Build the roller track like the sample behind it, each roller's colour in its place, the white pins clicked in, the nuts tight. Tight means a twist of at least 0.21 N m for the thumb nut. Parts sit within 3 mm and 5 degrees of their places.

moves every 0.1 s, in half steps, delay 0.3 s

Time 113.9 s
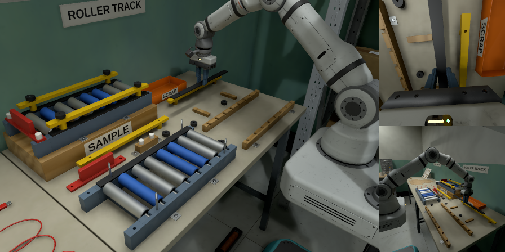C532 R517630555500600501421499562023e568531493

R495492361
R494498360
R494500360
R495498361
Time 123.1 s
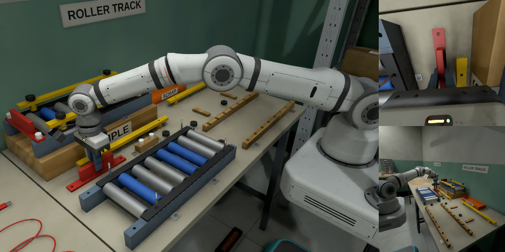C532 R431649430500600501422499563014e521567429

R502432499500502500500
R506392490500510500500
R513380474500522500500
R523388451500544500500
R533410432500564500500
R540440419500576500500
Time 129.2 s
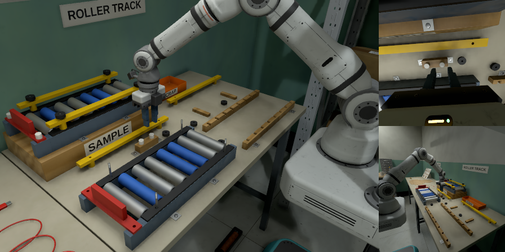C532 R469635472500600500561500579029e544526450

hold
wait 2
R502530499
R502558499
R502566499
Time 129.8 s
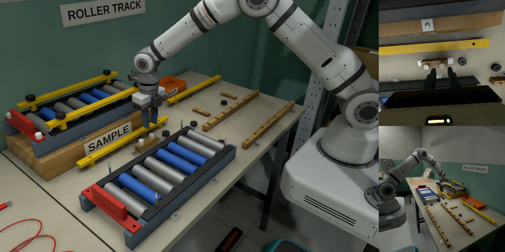C532 R469636472500600501561499579029e544526450

R500546500
R500522500
hold
hold
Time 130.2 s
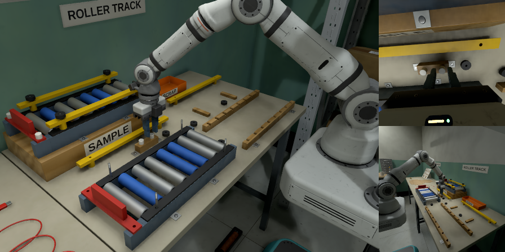C532 R469646472500600501561499579029e541531451

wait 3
R502498499500502500480
hold
R500500500
hold
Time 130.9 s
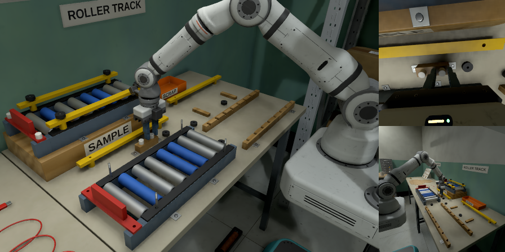C532 R469648472500600501561500579029e540532451

hold
hold
hold
hold
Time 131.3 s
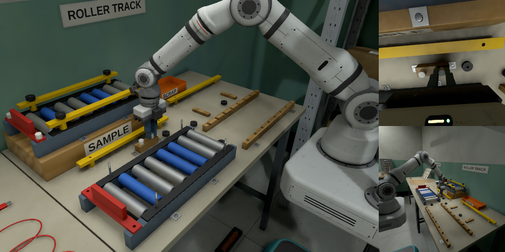C532 R469647472500600501562500578016e540532451

R500468500
R500434496
R502404474
R504402445
R504424411
R505454388
R506480374
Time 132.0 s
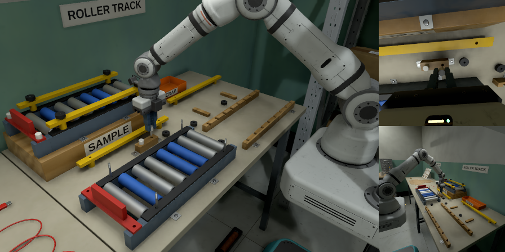C532 R470637471500600501562500578016e544526449

R506492369
R508498368
R506500369
R506500369
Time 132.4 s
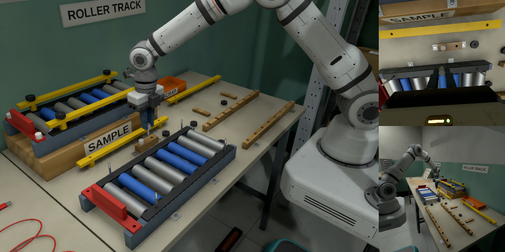C532 R470626450500600501562499578016e548519438

R506500369
R506500369
R506500369
R506500369
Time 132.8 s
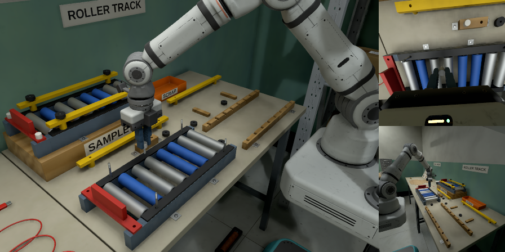C532 R470625423500600501562499578016e549518426

R506500369
R506500374
R504502379
R503516402
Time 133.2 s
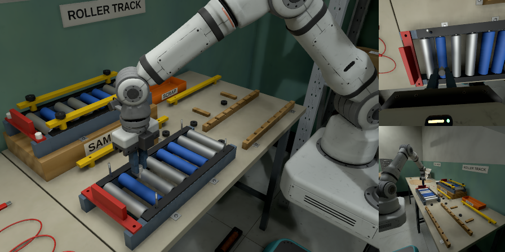C532 R471625397500600501562499578016e549520413

R504532427
R502536462
R501530486
R500516500
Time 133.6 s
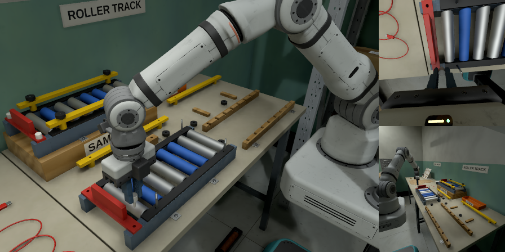C532 R471626373500600501562499578016e548525401

hold
hold
R500500500
hold
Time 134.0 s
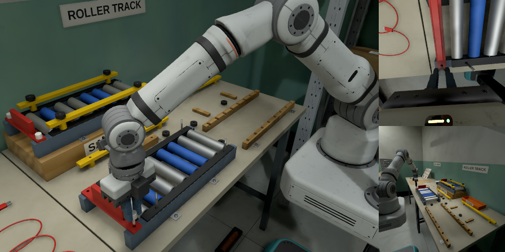C532 R471633368500600501562500578016e546528398

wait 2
R500502500
R500506500
R500510500
R501510502
R501510502
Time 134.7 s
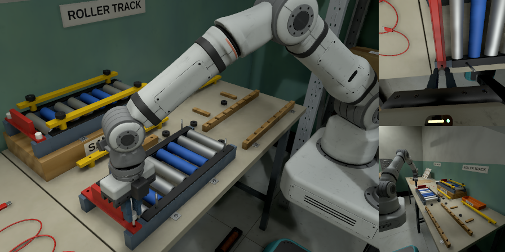C532 R471633368499600501562500578016e546528398

R500510500
R500510500
R500508500
R500510500
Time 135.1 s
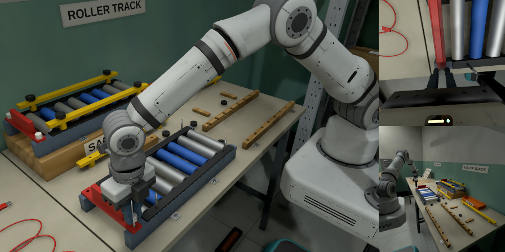C532 R471635368500600501562500578016e545529398

R500514500
R500514500
hold
hold
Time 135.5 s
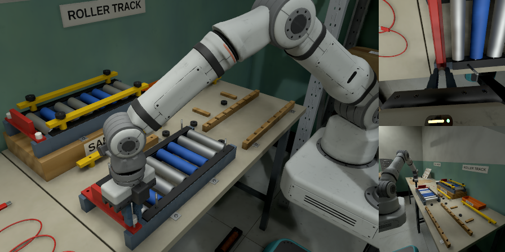C532 R471636368499600501562500578016e545530398

hold
R500510500
R500516500
R500522500
R500526500
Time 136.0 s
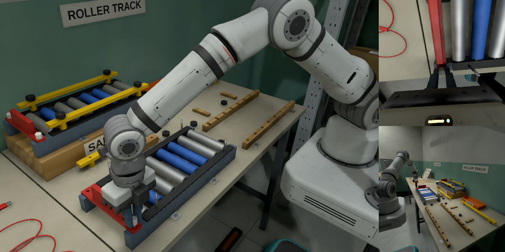C532 R471637368499600501562500578016e544530397

R500532500
R500536500
hold
hold
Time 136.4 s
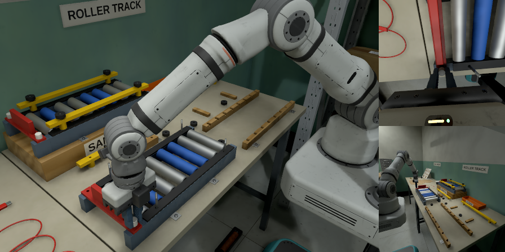C532 R471638368499600500562500578016e544531397

hold
R500514500
R500506500
R500500500
R500496500
